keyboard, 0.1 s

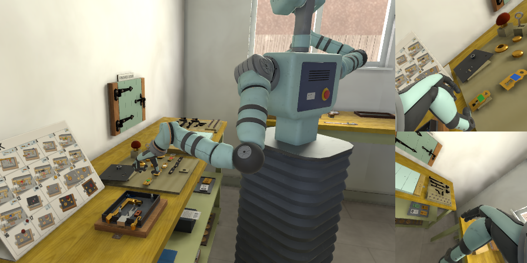R 497 63 1626, 0 100 0, -60 0 80, 81, tips 13 -10 103, 18 89 104, 3 90 105. L -180 429 946, 1 99 13, 99 1 -14, 22, tips 13 -15 91, 13 -63 91, 5 -37 62. Base. Camera 478, 1 27 96, 100 -2 0

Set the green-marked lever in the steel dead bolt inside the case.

L> a1 f6 w5 x1
